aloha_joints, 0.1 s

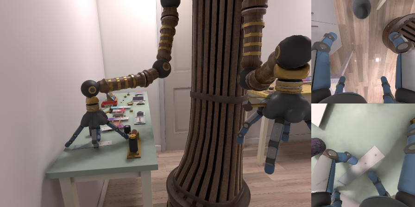R joints -30 24 48 72 -17 -88 -69, 676 -261 6, 0 0 -100, 59 81 0, 49, tips 0 -34 164, 146 0 158, 0 34 163, -143 0 160. L joints 24 4 6 110 0 -114 61, 492 466 146, 0 0 -100, 0 -100 0, 195, tips 0 110 179, 110 0 179, 0 -110 179, -110 0 179. Torso joints 568. Base. Camera 1095 537 445, -71 -65 -27, -67 74 -4
[0.411, 0.069, 0.097, 1.918, -0.006, -1.986, 1.060, 1.00, 0.000, 0.110, 0.179, 0.110, 0.000, 0.179, 0.000, -0.110, 0.179, -0.110, 0.000, 0.179, -0.524, 0.411, 0.846, 1.249, -0.299, -1.528, -1.203, 0.25, 0.000, -0.034, 0.164, 0.146, 0.000, 0.158, 0.000, 0.034, 0.163, -0.143, 0.000, 0.160, 0.568, 0.000, 0.000, 0.000]

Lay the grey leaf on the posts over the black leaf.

[0.411, 0.069, 0.097, 1.918, -0.006, -1.986, 1.060, 1.00, 0.000, 0.110, 0.179, 0.110, 0.000, 0.179, 0.000, -0.110, 0.179, -0.110, 0.000, 0.179, -0.522, 0.411, 0.846, 1.245, -0.299, -1.524, -1.203, 0.22, 0.000, -0.029, 0.163, 0.146, 0.000, 0.158, 0.000, 0.029, 0.162, -0.146, 0.000, 0.157, 0.568, 0.000, 0.000, 0.000]
